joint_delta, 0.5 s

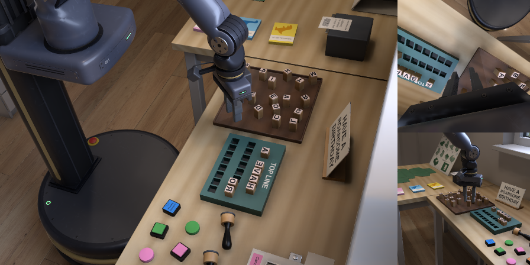R joints 8 56 82 0 41 -55, 545 -71 77, 1 0 -100, -72 69 0, 28. Torso joints 547. Base. Camera 850 -839 869, -33 62 -72, 92 37 -10

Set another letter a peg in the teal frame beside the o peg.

R376482578498440888500 B500500500
